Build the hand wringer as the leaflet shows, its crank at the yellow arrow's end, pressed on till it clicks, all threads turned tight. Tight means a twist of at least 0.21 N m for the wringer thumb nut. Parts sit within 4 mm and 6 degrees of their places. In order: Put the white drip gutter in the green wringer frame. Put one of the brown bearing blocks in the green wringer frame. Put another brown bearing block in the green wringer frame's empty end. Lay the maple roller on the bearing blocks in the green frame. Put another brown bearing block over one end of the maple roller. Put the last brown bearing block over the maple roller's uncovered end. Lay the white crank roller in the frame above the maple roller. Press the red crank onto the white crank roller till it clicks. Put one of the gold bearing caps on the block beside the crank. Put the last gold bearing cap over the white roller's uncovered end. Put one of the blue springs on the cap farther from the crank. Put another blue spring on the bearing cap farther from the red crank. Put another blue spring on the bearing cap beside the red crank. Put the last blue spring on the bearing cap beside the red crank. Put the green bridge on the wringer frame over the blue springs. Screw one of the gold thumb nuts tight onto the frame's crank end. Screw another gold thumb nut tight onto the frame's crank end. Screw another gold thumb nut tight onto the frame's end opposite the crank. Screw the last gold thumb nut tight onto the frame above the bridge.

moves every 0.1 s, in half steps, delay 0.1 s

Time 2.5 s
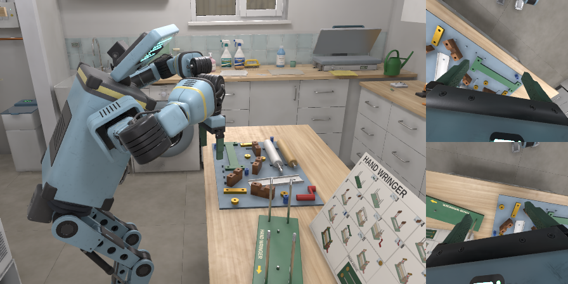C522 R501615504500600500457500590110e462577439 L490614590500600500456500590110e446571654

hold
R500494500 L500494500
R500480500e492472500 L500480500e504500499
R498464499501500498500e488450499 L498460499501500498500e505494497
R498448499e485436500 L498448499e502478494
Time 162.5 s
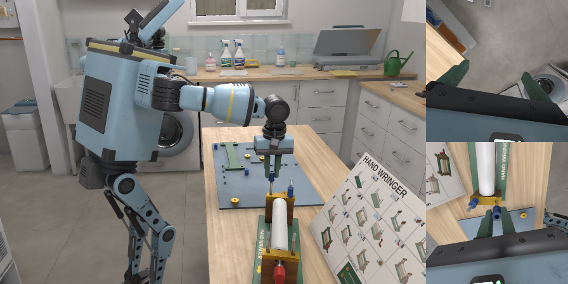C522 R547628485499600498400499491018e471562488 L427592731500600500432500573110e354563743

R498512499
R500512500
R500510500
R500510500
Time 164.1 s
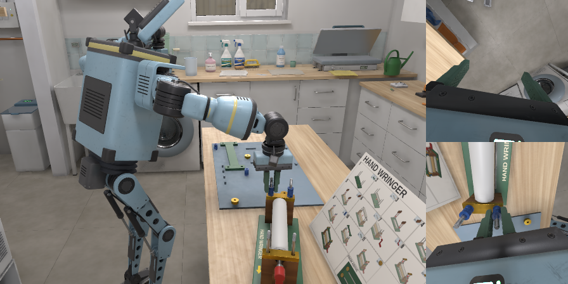C522 R547641485499600498400499491018e473566488 L427592731500600500432500573110e354563743

hold
hold
R500490500
R500472500
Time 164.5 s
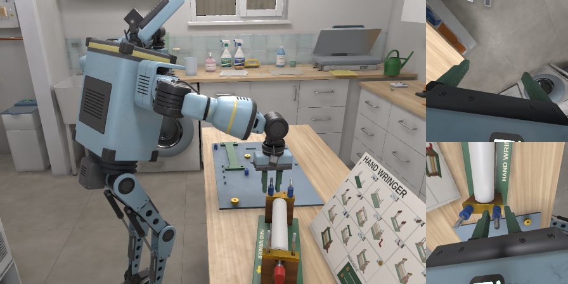C522 R547641485499600498400499491031e473566488 L427592731500600500432500573110e354563743

R500450500e492490500
R500434500e489488501
R499434502e493484502
R498446506e496486501
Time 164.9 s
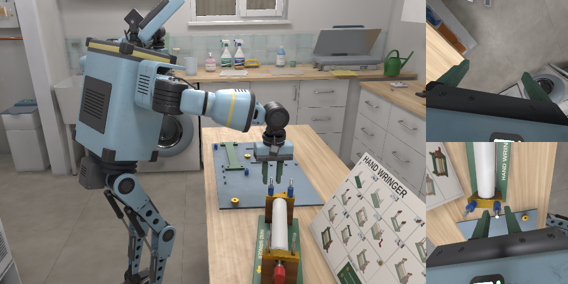C522 R547631485499600498400499491031e471564488 L427592731500600500432500573110e354563743

R501464519500494500500
R502486540500488500500
R502498567500482500500
R504500592500474500500
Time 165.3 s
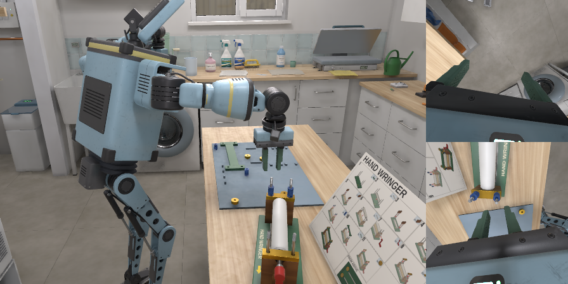C522 R547623489499600498401499487031e470561488 L427592731500600500432500573110e354563743

R503502609500470500500e520504503
R499504618502468501500e526508505
R492508622502466501500e529506506
R481514621501466502500e533506507
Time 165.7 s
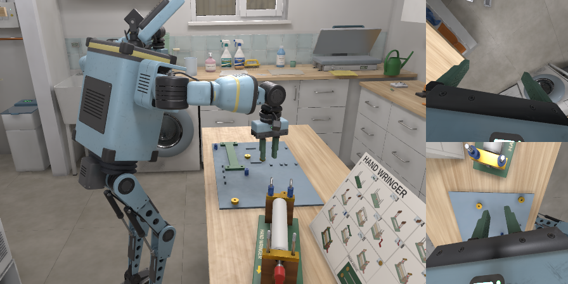C522 R548623512500600498406499466031e474561489 L427592731500600500432500573110e354563743

R473518621502468501500e535508508
R466524617500468500500e537510508
R460526616500468500500e544510512
R456528615501470502500e552514516
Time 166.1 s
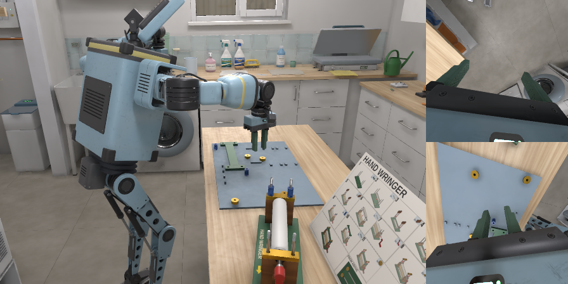C522 R542627538501600498417499444031e482563491 L427592731500600500432500573110e354563743

R454528614502470501500e560516523
R455528612502470501500e572522532
R457528613502470501500e582526541
R457528613499470502500e593536552
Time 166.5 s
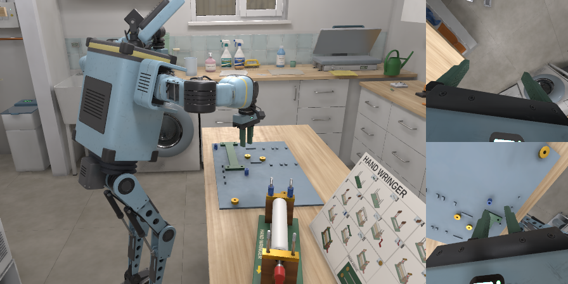C522 R532633562501600498432499427031e495566496 L427591731500600500432500573110e354563743

R457528613500470500500e596544566
R457528613502470501500
R455530612501470502500
R454526614500470500500
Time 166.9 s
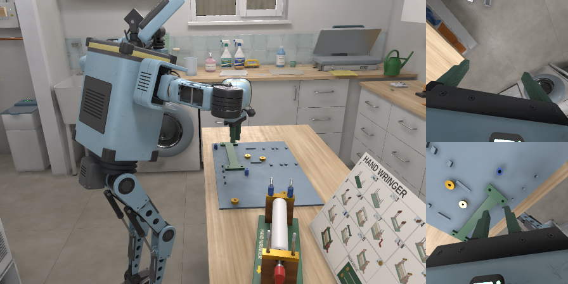C522 R523640586501600499450499413031e516575511 L427592731500600500432500573110e354563743

R457528613500470500503
R457528613502470501500e561554627
R455528612502470501500e549548632
R457528613500470500500e535544636
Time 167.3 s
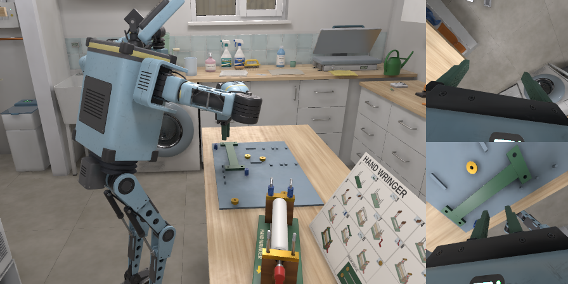C522 R513646611500600499471499404034e532588536 L427592731500600500432500573110e354563743

R459526603500474500500
R466522588502478501500
R475526562502482501500
R487530534
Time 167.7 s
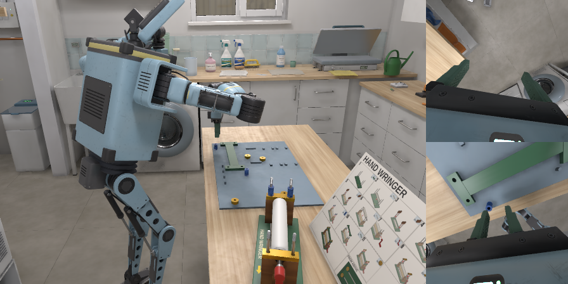C522 R504651633500600499490499401034e537597563 L427592731500600500432500573110e354563743

R494524513
R499512504
R500502500500498500500
hold
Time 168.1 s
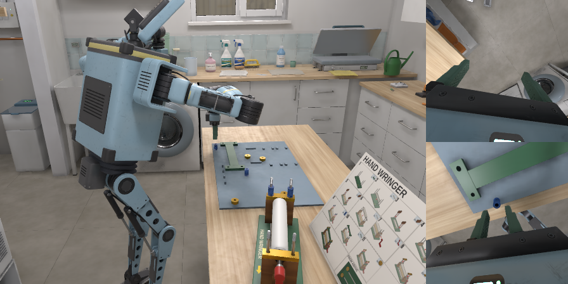C522 R503656638500600500494500400034e536600568 L427592731500600500432500573110e354563743

hold
R502520499
R502538499502500499500
R500544500
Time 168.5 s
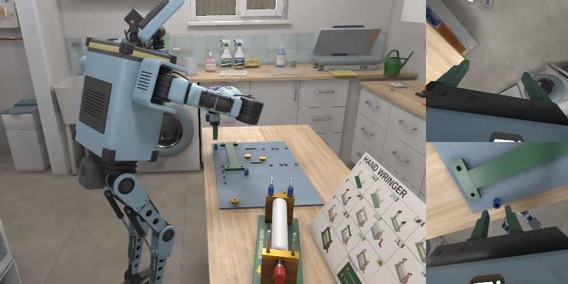C522 R503657638501600499495499400034e536600568 L426592731500600500432500573110e354563743

R500540500
R500538500
R500532500
R502518501
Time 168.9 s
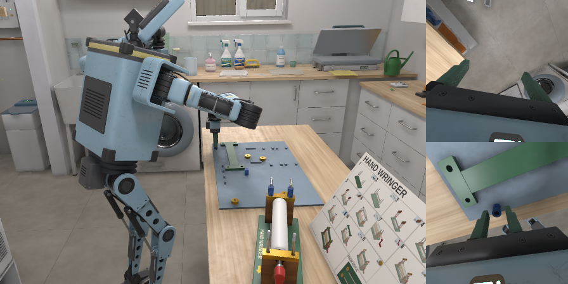C522 R503666637501600500495500400034e535605567 L427592731500600500432500573110e354563743

R500506500e501496502
hold
R500500500
hold
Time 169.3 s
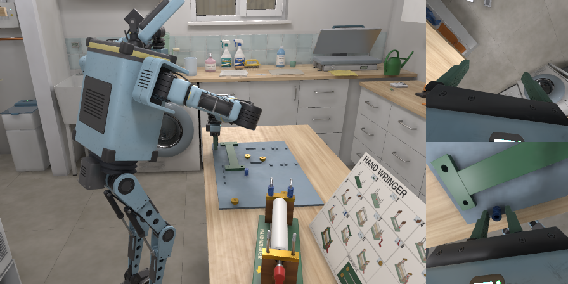C522 R503669638501600500495500400034e535605567 L427592731500600500432500573110e354563743

R500500500500500500466
hold
hold
hold
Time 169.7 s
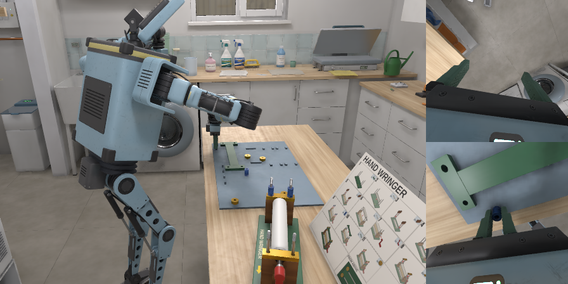C522 R503669638501600500495501400018e535605567 L427592731500600500432500573110e354563743

hold
hold
R500480500
R500458500
R500440500
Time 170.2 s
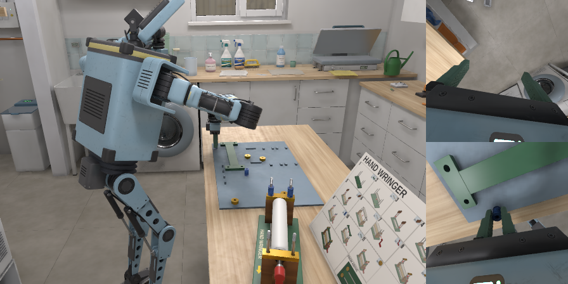C522 R503666638501600501495501400018e535604567 L427592731500600500432500573110e354563743

R500432500
R500440500
R500458500
R500478500
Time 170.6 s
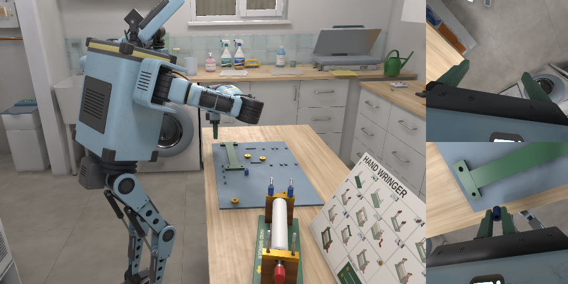C522 R503652637501600501495501400018e537598568 L427592731500600500432500573110e354563743

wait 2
R500500500
B500499499
B498496494
B495491483
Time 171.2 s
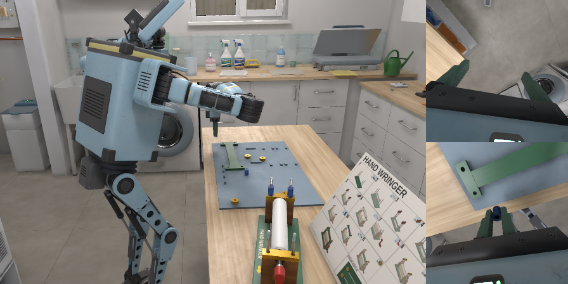C522 R503651637501600500495500400018e537598568 L427592731500600500432500573110e354563743

B491484470
B487477459
B484472451
B482469445
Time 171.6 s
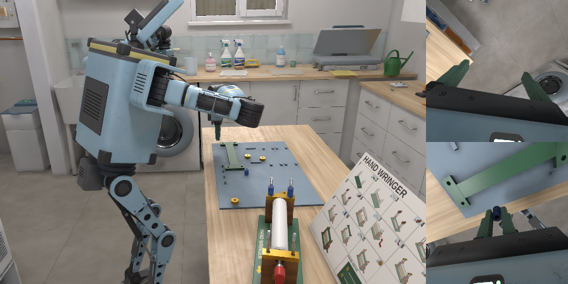C522 R506651623501600500487500401018e535598550 L438592722500600500438500579110e367563739

B481468442
B481467441
B482469443
B483471448
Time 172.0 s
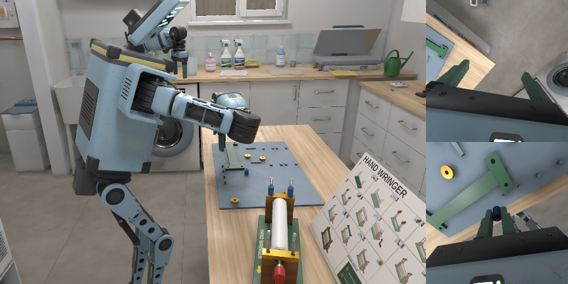C522 R510651589501600500470501405018e526598513 L460592699500600500453500588110e393563728

B485475455
B489480464
B493487475
B497494488
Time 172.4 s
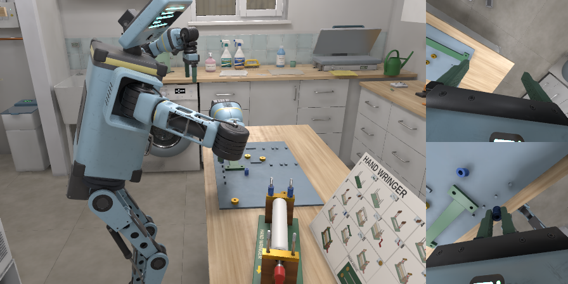C522 R509651562501600500457501410018e514598485 L474591677500600500465500594110e412563717

hold
hold
hold
hold
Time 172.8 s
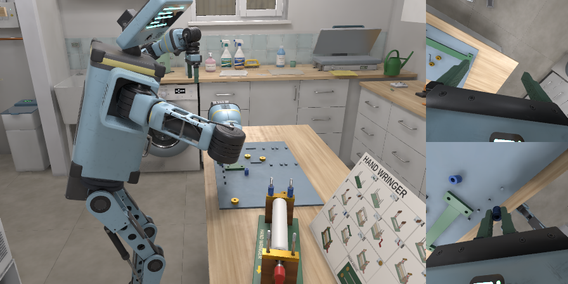C522 R509651559501600500455500411018e512598481 L476592675500600500467500594110e415563715

hold
hold
hold
R503496482500504500500
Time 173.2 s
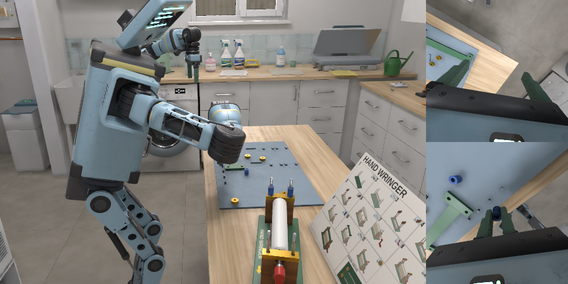C522 R509651559501600500455501411018e512598481 L476592675500600500467500594110e415563715

R507490460500508500500
R511486437500512500500
R514482417500518500500
R517478399500522500500
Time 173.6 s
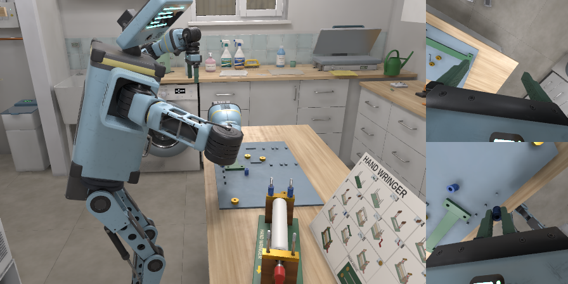C522 R510650551501600500451501413018e509596474 L476592675500600500467500594110e415563715

R518474387499524502500
R520474383499524502500
R520474381500524500500
R520472381500524500500
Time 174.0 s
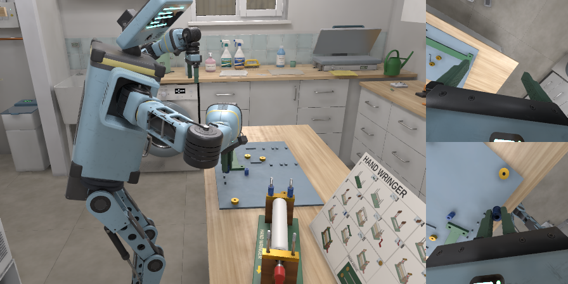C522 R514644528501600500436500423018e493587453 L476592675500600500467500594110e415563715

R520472381500526500500
R522472382498526499500
R522474382498524501500
R522474382500524500500
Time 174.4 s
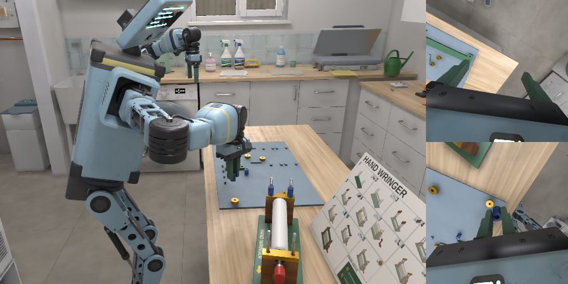C522 R519639502501600500423500436018e474577439 L476592675500600500467500594110e415563715

R522474382500524500500e432478477
R521472379498526499500e440484484
R520472381498526499500
R520474381500524500500
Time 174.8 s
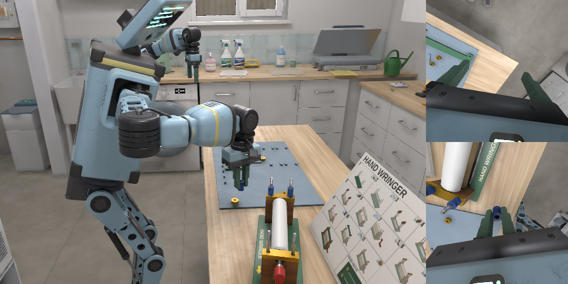C522 R524633476500600500413500452018e459571434 L476592675500600500467500594110e415563715

R522474382500524500500
R522474382498524499500
R522474382498524499500e496502499
R520472381498524499500e508508500
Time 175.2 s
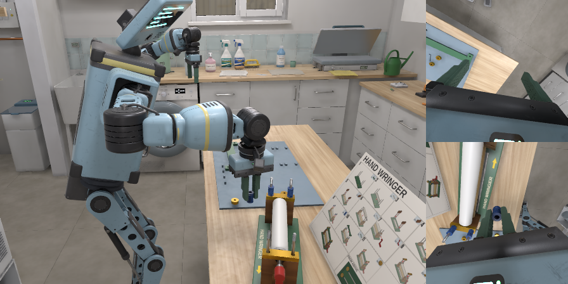C522 R528627450500600500405500468018e453568433 L476592675500600500467500594110e415563715

R520474387498524501500
R519478401498522501500
R516484419498516499500
R510498447498510499500
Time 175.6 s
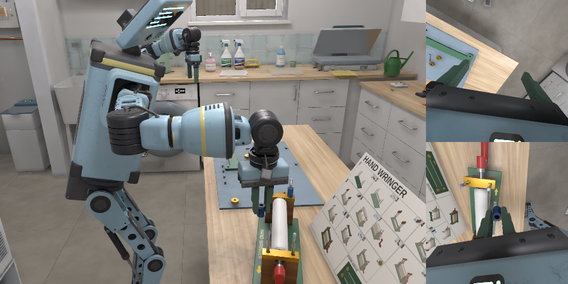C522 R532621426499600500401499486018e456569434 L476592675500600500467500594110e415563715

R506510471498506499500
R503512488
hold
R500500500
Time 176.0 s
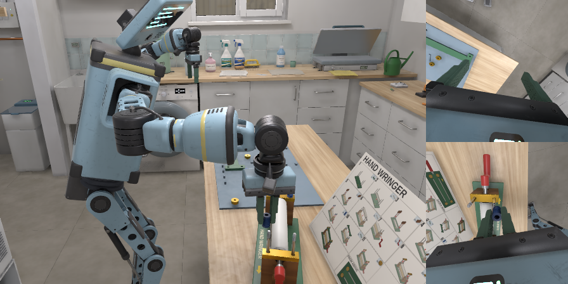C522 R534622418499600499400499491018e458570434 L476592675500600500467500594110e415563715

hold
R500500500
R504504501
R506508502500502500500
R508508500
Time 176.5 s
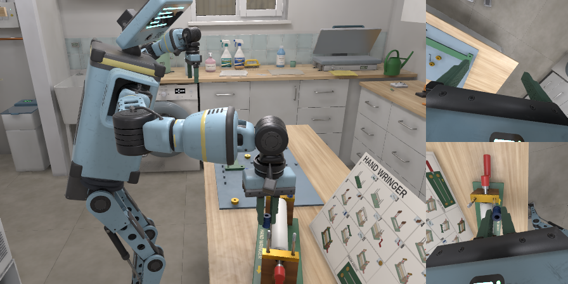C522 R534623418499600499400499491018e458570434 L476592675500600500467500594110e415563715

R508508500
R506510502
R504512501
R502512501
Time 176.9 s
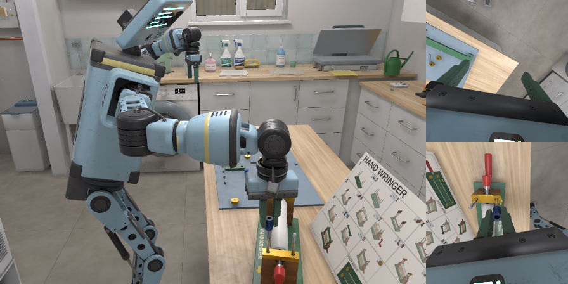C522 R535625418499600499400499492018e460571434 L476592675500600500467500594110e415563715

R500512500
R500510500
R500510500
R500512500
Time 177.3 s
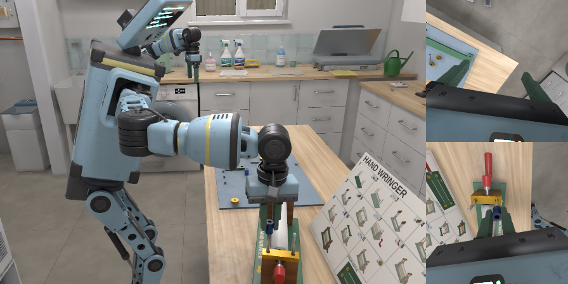C522 R536627418499600499400499492018e460571435 L476592675500600500467500594110e415563715

R500512500
R500510500
R500510500
R500512500
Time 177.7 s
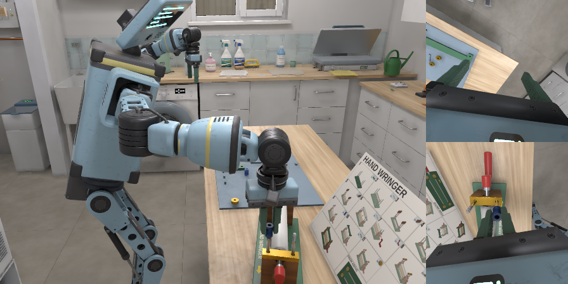C522 R536630418499600499400499492018e460571435 L476592675500600500467500594110e415563715

R500512500
R500512500
R500508500
hold
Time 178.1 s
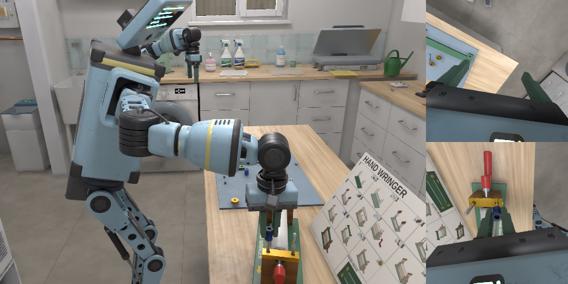C522 R536632418499600499400499491018e460571435 L476592675500600500467500594110e415563715

R500500500
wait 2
R500512500
R500530500
R500540500
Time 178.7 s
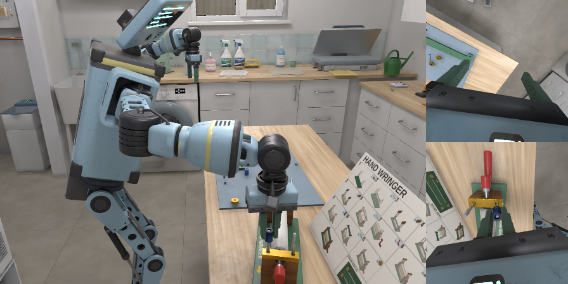C522 R536634418499600499400499491018e461571435 L476592675500600500467500594110e415563715

R502538501
R500528500
R500512500
hold
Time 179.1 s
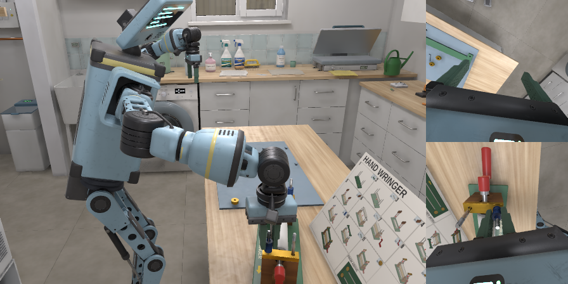C522 R536641418499600499400499491018e462572435 L476592675500600500467500594110e415563715

hold
hold
R500500500500500500513
hold
hold
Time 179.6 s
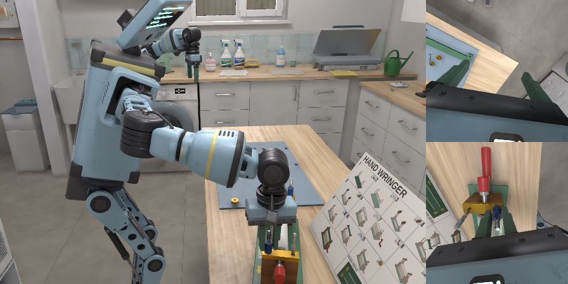C522 R536642418499600499400499491029e462572435 L476592675500600500467500594110e415563715

hold
hold
R500488500
R500468500
R500446500
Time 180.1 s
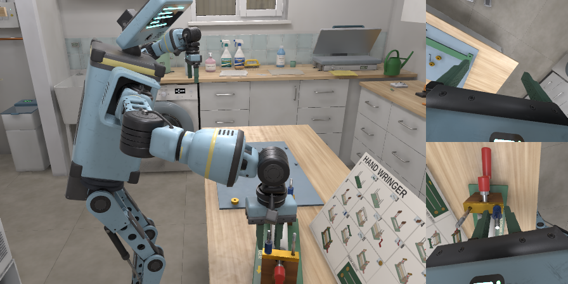C522 R536640418499600499400499491031e462572435 L476592675500600500467500594110e415563715

R500430500
R499432502e494504498
R498446506e496506499
R502468523500496500500e498500499
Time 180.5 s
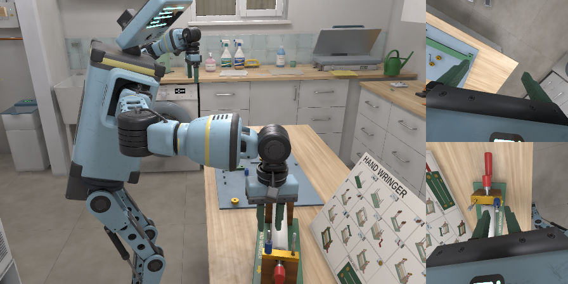C522 R536626419500600499400499492031e460571434 L476592675500600500467500594110e415563715

R500488546499494502500
R500498575501492502500
R502500598502488501500
R502500615500486500500
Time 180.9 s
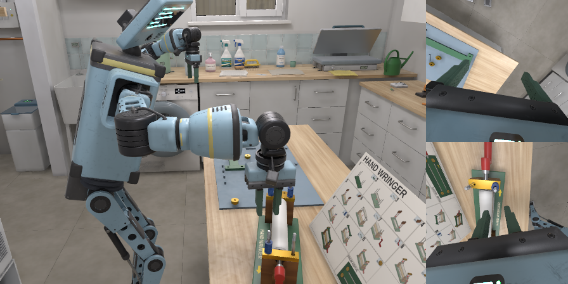C522 R536623431499600499401499487031e459571434 L476592675500600500467500594110e415563715

R501500625500484500500
R502502629502484501500
R502502629502484501500
R503504627502484501500
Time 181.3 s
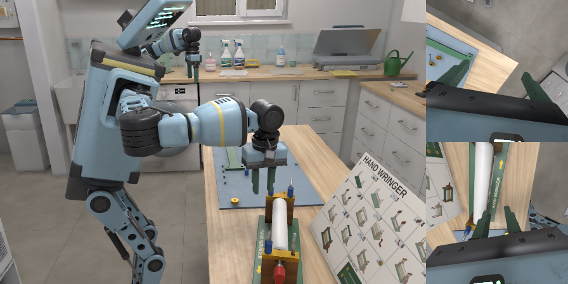C522 R536623457499600498403499475031e461571435 L476592675500600500467500594110e415563715

R502506629502484501500
R503512627502484501500
R503516627500484500500
R503522627500484500500e576526540
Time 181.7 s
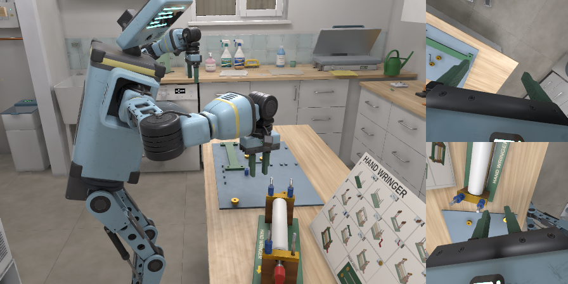C522 R536625485500600499407499464031e473575439 L476592675500600500467500594110e415563715

R503526627502484501500
R503528625502484501500
R502536623500486500500
R500540620500486500500
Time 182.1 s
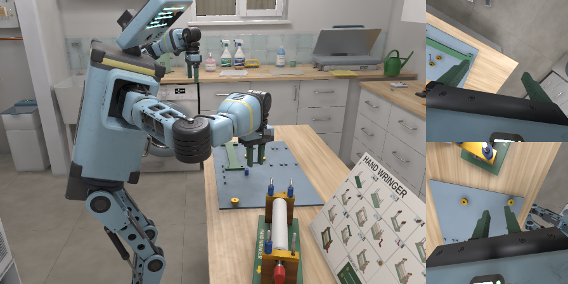C522 R537631512500600499412499453031e489581449 L476592675500600500467500594110e415563715

R500544620502484501503
R502544621502484501500
R503546619500486500500
R503546617501486498500e553530595
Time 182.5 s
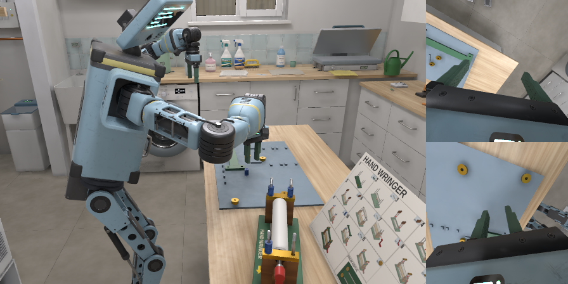C522 R537640539500600499418499443034e505590466 L476592675500600500467500594110e415563715

R503544617501486498500
R502540606501486498500
R500538591502488501500
R501536565502492501500
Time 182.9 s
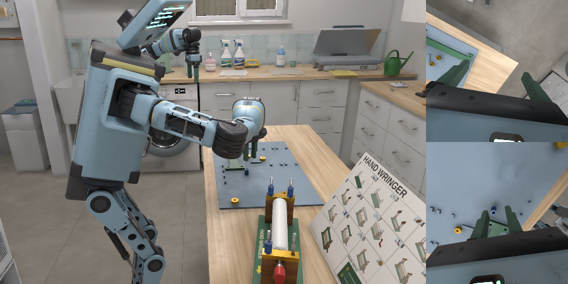C522 R537650563500600499424499435034e515597487 L476592675500600500467500594110e415563715

R501534534
R501526513501498498500
R501512502
hold
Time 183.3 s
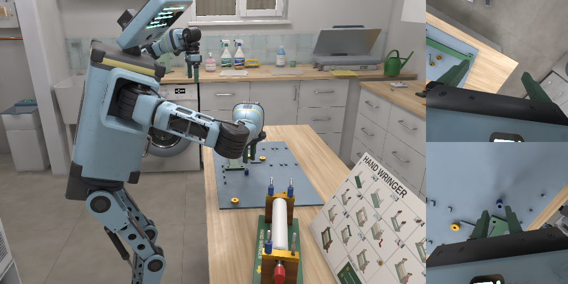C522 R537656570500600499426500433034e516600495 L476592675500600500467500594110e415563715

hold
R498502499
R492518500
R488534499
R490542499
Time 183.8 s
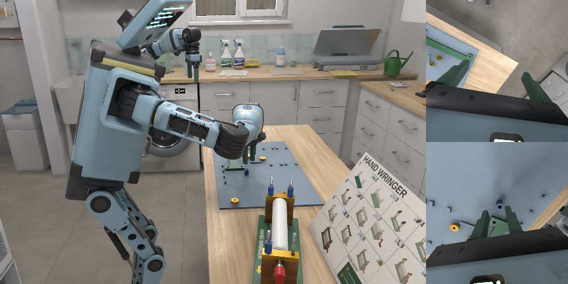C522 R537657570500600499426500433034e516601495 L476592675500600500467500594110e415563715

R494542500
R498540499
R500532500
R500520500
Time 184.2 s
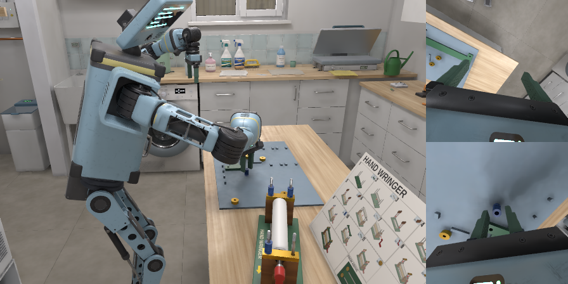C522 R535666569500600499426500433034e514605495 L476592675500600500467500594110e415563715

hold
hold
R500500500500500500466
hold
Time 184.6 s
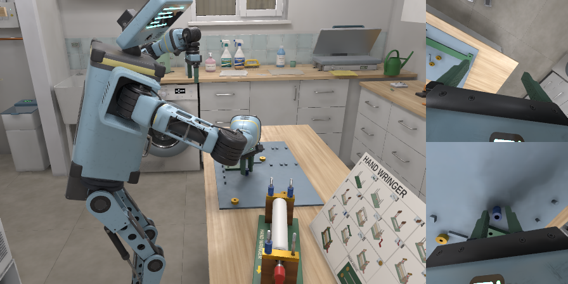C522 R535669569500600499426500433034e514607495 L476592675500600500467500594110e415563715

hold
hold
hold
hold
R500480494500502500500
